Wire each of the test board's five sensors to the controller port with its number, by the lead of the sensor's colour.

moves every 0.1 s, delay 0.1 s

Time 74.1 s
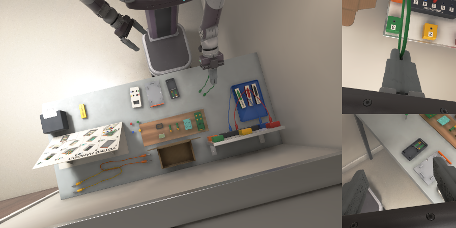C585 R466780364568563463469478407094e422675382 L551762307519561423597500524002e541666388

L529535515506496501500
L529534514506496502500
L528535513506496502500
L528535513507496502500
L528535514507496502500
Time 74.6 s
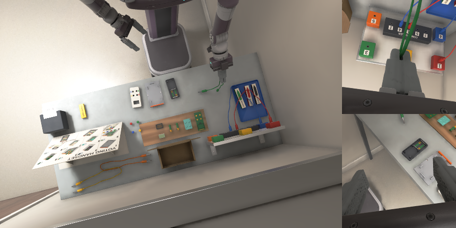C585 R466780364568563463469478407094e422675382 L567783314522572434595500532002e552678379

L528534514506495502500
L527535514506495502500
L527535514506496502500
L528534515505497502500
L530533515504497502500
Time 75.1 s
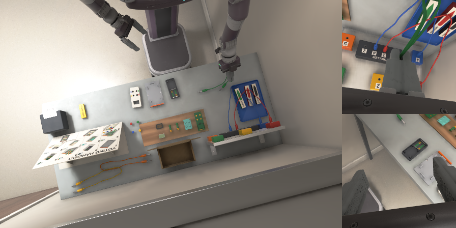C585 R466780364568563463469478407094e422675382 L582803321523580444592500539002e563691373

L531533515503497501500
L531533516502498501500
L532533517
L533532517
L533532517
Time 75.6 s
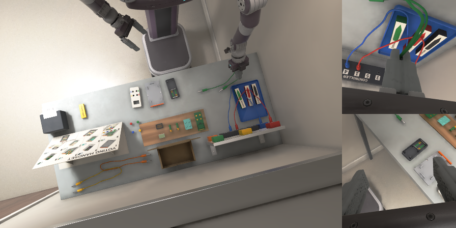C585 R466780364568563463469478407094e422675382 L599821329523582448591501541002e579706374

L534532517
L532531516
L531529515
L528527514
L525524513501500499500
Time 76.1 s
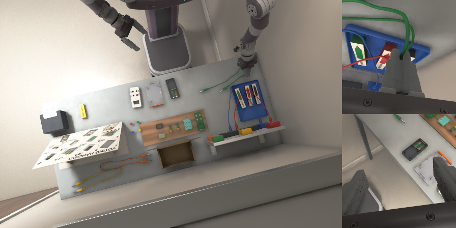C585 R466780364568563463469478407094e422675382 L615837336523582447591501541002e590720378

L521521511
L517518509500499500524
L509510505
L503502502
L500499501500500499500
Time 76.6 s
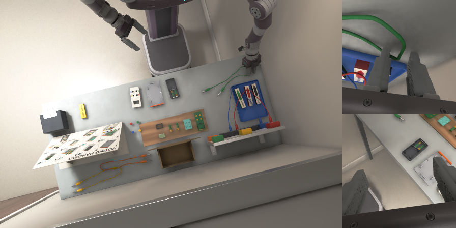C585 R466780364568563463469478407094e422675382 L624846340523582448591501542026e597732383

L499496500
L499481500
L500466500
L500459501
L499461501
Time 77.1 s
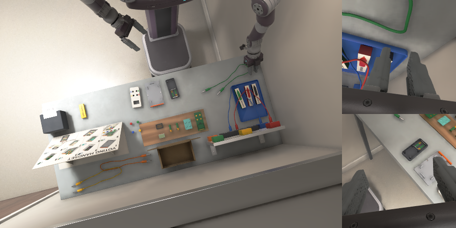C585 R466780364568563463469478407094e422675382 L624835340524582448591500542026e597721384

L499475500
L499491500
hold
L500499501
L497499503500502500500
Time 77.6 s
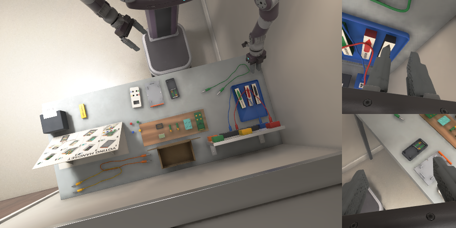C585 R466780364568563463469478407094e422675382 L624829340524582448591500542026e596715384

L482499510500509500500
L466499518500518500500
L457500522501522500500
L456500523501522501500
L456501523500522501500
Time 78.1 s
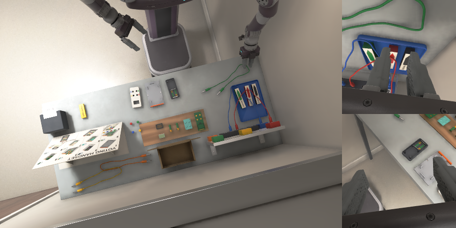C585 R466780364568563463469478407094e422675382 L607829348508583444599500514026e597712387

L456501523500523501500
Re500500501 L456501523501523500500e503500502
L456501524501523500500
L455501524501523500500
L456501524501523500500
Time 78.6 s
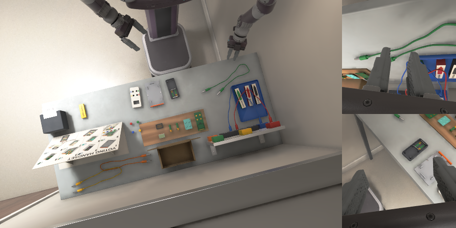C585 R466780364568563463469478407094e422675382 L584829360485584447596500473026e597712388

L456500524500523501500
L456500524500523501500
L456501525501522500500
L460501523501521500500
L475500515500513500500
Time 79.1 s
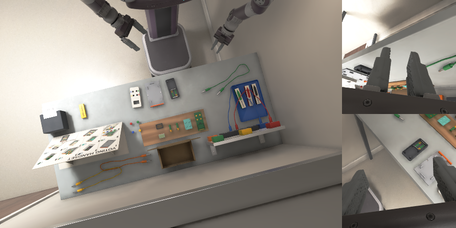C585 R466780364568563463469478407094e422675382 L562830373466584458577500437026e593714386

L491499506
hold
hold
B501500500
B507502500
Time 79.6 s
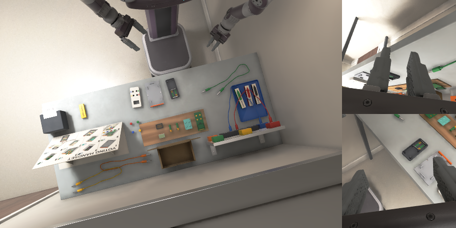C585 R466780364568563463469478407094e422675382 L559830374464584459575500434026e592714386

B518506500
B531510499
B543513499
B552515499
B558517499
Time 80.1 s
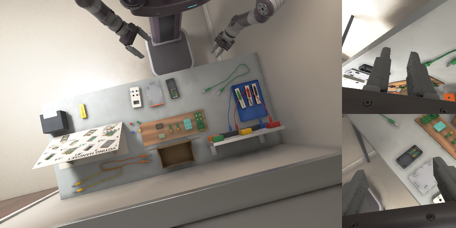C585 R475780348568563462469478407094e432675366 L569830358464584459575500434026e602714370

B560518498
B558517498
B554516499
B547514499
B537511499
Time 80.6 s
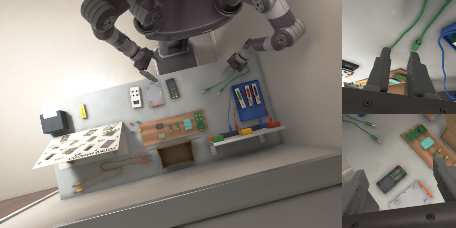C585 R490780323567563462469478408094e444675344 L583830333464584460574500433026e615714347

B525507499
B512504500
hold
hold
hold
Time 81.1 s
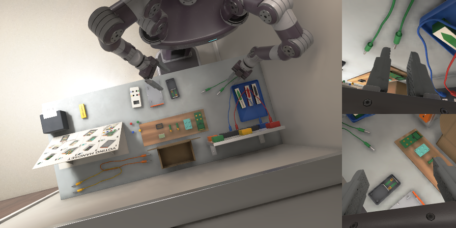C585 R494780316568563462469478408094e450674334 L587830326464584460574500433026e621714337

hold
L501501497
hold
hold
hold
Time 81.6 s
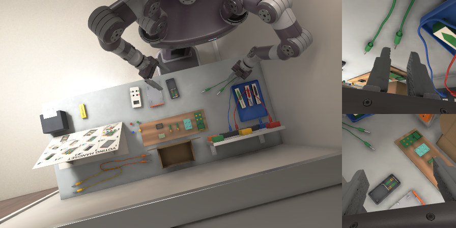C585 R494780315567563462469478408094e450675334 L588830325464584460574500433026e621714336

L492513494500501500500
L485528486500503500500
L482534483500503500500
L484531484500502500500
L489524489
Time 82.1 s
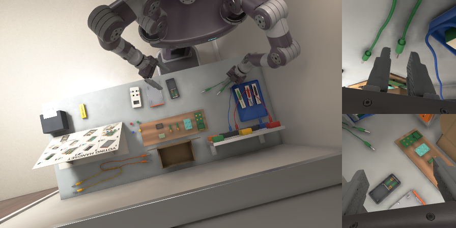C585 R494780315567563462469478408094e450674334 L581843318462584462572501430026e612727328

L494516494499501499500
L497507499
hold
hold
L501500500500500500474
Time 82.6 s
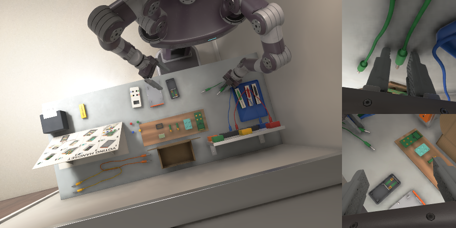C585 R494780315567563462469478408094e450675334 L579847317462584461571500430026e609731327

hold
hold
hold
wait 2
L501480497500496500500
L503461493500491500500
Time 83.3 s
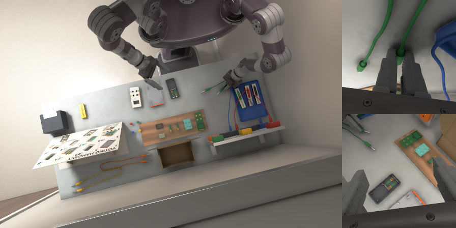C585 R494780315567563462469478408094e450675334 L580844316463584461573500431012e609728327

L506453489500489501500
L508454487500487501500
L513459483499485501500
L516466480499483501500
L519473478500482500500
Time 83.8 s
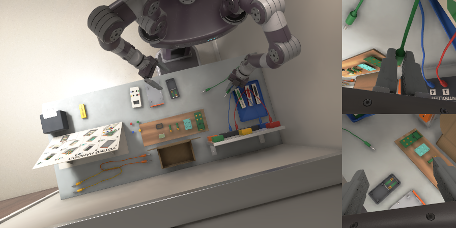C585 R494780315568563462469478408094e450675334 L585823308474584452588500452012e606706327

L520477477500482500500
L520479478500482500500
L521481477499482500500
L521485477500482500500
L521488475500482500500
